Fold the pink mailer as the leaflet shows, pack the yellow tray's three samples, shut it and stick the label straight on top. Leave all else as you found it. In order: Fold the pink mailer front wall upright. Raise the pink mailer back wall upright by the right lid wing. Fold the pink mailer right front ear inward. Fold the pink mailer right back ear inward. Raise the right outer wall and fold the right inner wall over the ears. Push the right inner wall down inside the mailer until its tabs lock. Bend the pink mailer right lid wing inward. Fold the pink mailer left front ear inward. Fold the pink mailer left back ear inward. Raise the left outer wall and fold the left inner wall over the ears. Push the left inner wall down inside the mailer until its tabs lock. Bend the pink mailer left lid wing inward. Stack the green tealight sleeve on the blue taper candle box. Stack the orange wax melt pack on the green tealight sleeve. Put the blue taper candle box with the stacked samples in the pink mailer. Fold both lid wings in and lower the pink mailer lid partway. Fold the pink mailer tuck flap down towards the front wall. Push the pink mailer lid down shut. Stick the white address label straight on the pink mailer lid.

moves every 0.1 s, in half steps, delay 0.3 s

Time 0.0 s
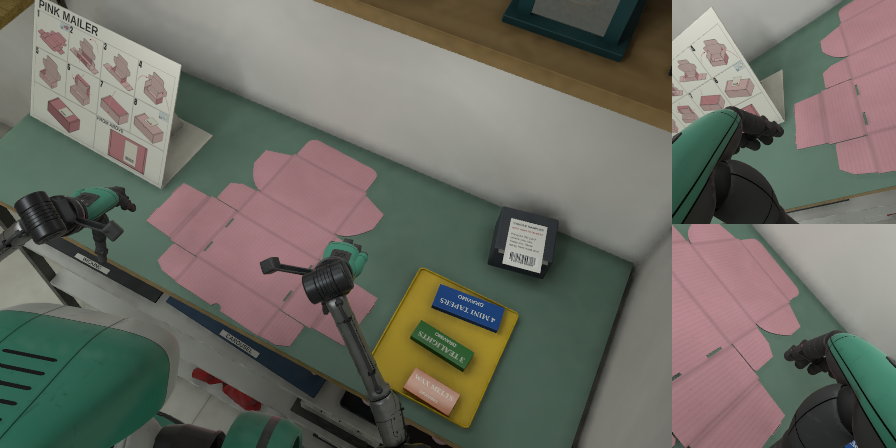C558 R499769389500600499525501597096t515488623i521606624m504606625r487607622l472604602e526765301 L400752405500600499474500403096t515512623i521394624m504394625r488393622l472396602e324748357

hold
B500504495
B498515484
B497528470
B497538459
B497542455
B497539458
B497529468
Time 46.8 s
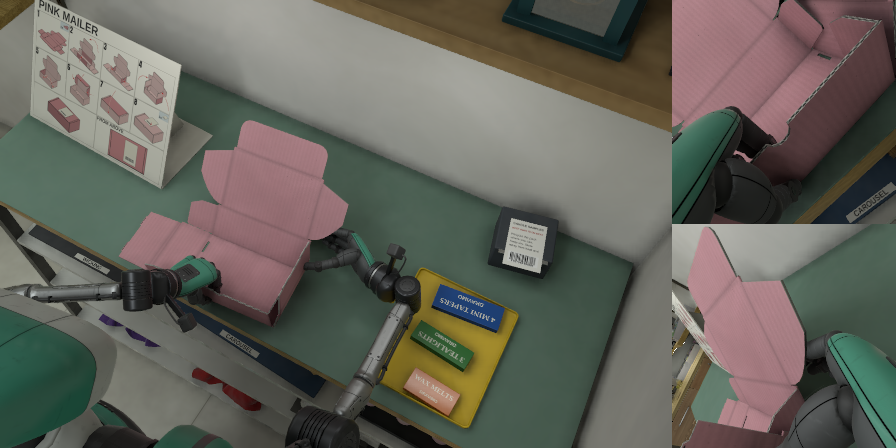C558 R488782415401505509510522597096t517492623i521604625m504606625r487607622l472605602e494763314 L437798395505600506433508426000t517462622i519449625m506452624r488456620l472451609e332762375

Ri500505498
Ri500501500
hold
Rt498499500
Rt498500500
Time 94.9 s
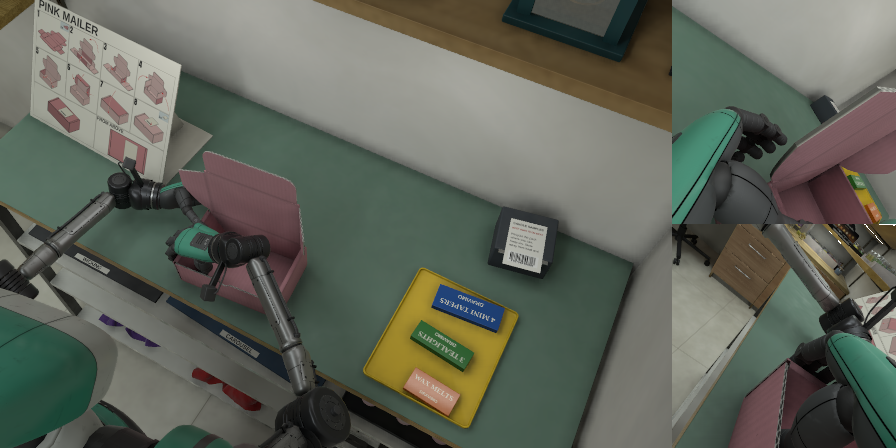C558 R425793410476596512414473543041t515518625i521575625m504575625r487575622l473577609e490762321 L440783436572505431432491427078t515499625i521406626m504406625r488405621l473406607e350762380

R498506504i500495500r500495500 L493502505t488497499
R495504506i500495500m500495500r500495500l500501500 L493498505
R493502505t500499501i500495500m500494500r500495500 L493498505
Ri500495500m500494500r501500500 L496496504t492497499
R496502502i500495500m500495500r500501500l500501500 L496494504t494498499
R494502503i500495500m500494500 L496492504t496499499
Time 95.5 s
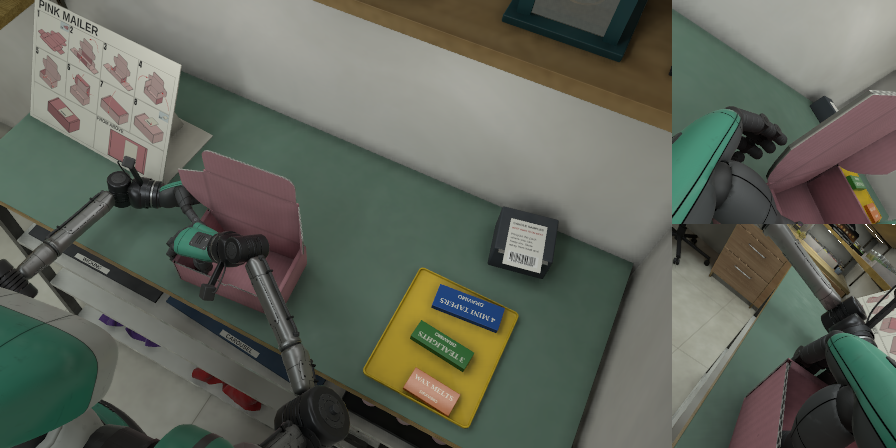C558 R424793411476596512414474544035t515518624i521567625m504568625r487569622l473579609e490762322 L440782436572505431432492427079t510499624i521406626m504406625r488405621l473406607e349761380

Rt501512499i500496499m500497499r500499500 L496492504t499500499
R496500502t503530492i500488495m500495497r500496499 L496492504t501501500
R498500500t505544483i499481491m500492495r501494498l500499500 L496490502t504502501
Rt504540482i499479490m500489495r500494498 Lt507502501
Rt504538482i499475489m501485494
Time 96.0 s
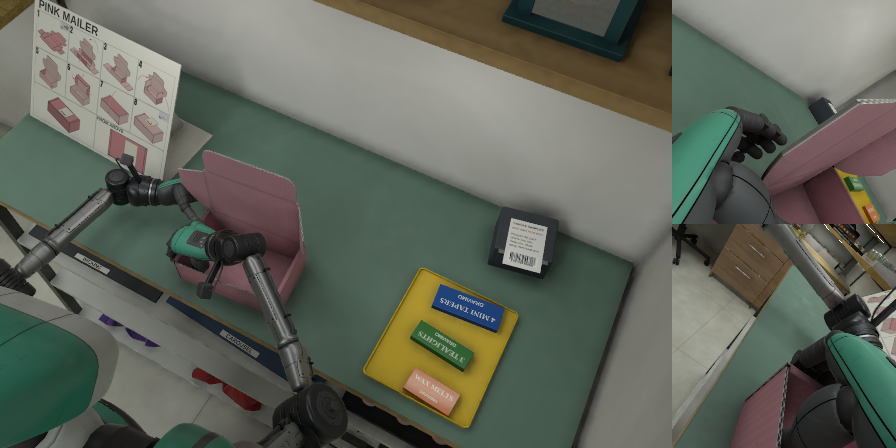C558 R423794412477596512414474544023t515524624i521561625m504563625r488568622l473579609e489762322 L439780437572505431432492427077t507498623i521406626m504406625r488405621l473406607e348761380

Rt504533485i500476490r500497500l500499500 Lt504501500
Rt504528487i499479492m501489497
Rt503530485i497479491m500489496r500498500l500499500
Rt503532484i496478490m500488496r500497500l500499500
Rt503533483i497477489m500487495
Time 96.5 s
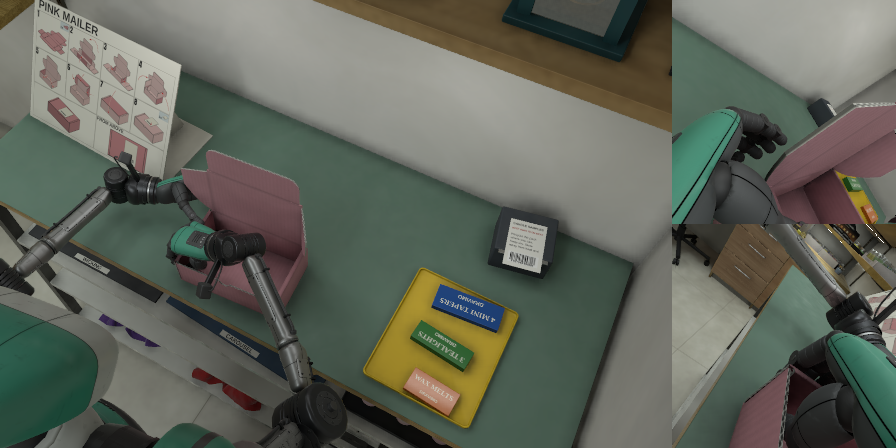C558 R423794412476596512414474544004t517536621i523554623m505556622r488562620l473578609e489762322 L439779437572505431432492428080t514501624i521406626m504406625r488405621l473406607e348761380

hold
Rt504535482i498476488m501487494r500498500l500498500 L500498498
hold
Rt504536481r500498500 L500498498
Rr500497499l500498500
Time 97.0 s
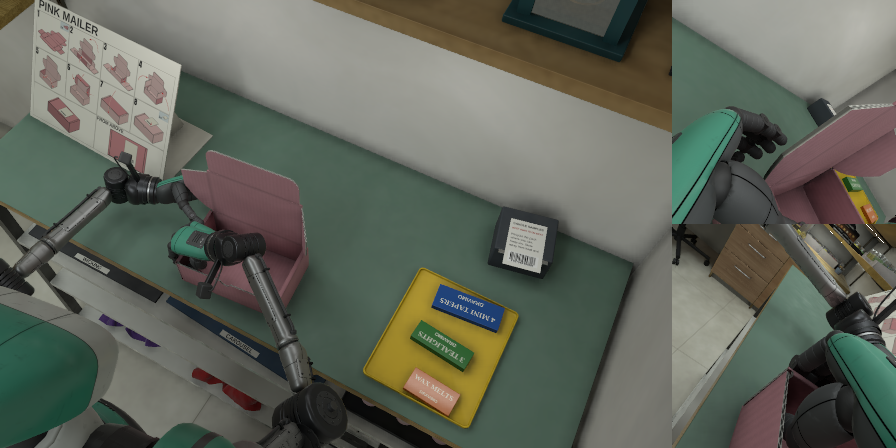C558 R423794412476596512414474544003t516535622i521553624m504554624r488559620l473577609e489762322 L439779437572505431432492428080t514501624i521406626m504406625r488405621l473406607e348761380

hold
hold
Rt503530487i499482492m499491496r500499500l500499500 L500504500
Rt501523491i499486494m499493497 L504508500
Rt500515495i499490496m499495498r500500501 L506510501500502500500
Rt500512496i500492496m500496498 L506510501
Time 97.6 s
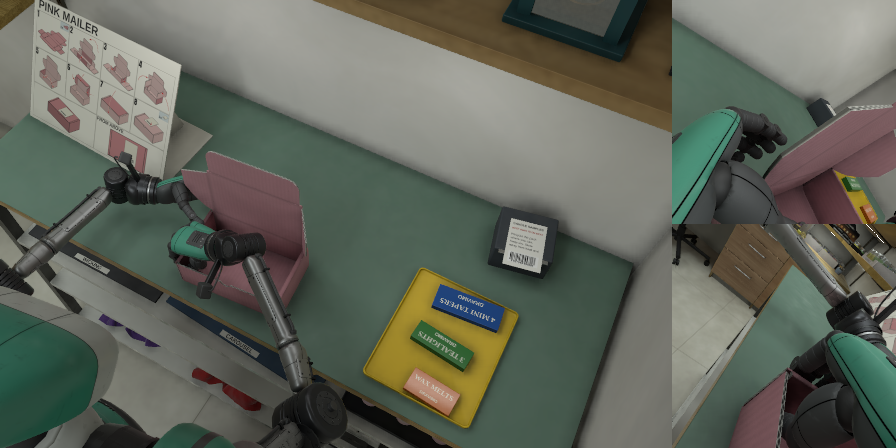C558 R423794412476596512414474544003t516535623i520552625m506554625r488557620l472574609e489762322 L439779437572505431432492428080t514501624i521406626m504406625r488405621l473406607e347761380

Rt500509498i502493498m500495498 L502510502500502500500
Rt500507498i501494498m500496498 L500512502
Rt500506498i500495498 L500510500
Rm500497499 L500512498
Rt499505499m500498499 L500514500
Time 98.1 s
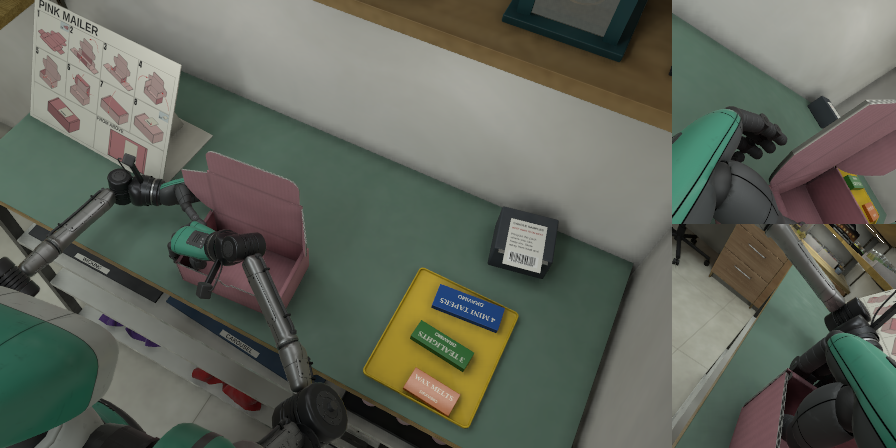C558 R423794412476596512414474544005t515533624i521553625m504554625r488557621l472574609e489762322 L440782437571505430431492428080t515501624i521406626m504406625r488405621l473406607e351761381

L500516500t495499500
L498516500t493499500
Ri500497499 L498518500t490498500
Rt500505498 L498516500t487498500
Rt500505499 Lt485498500
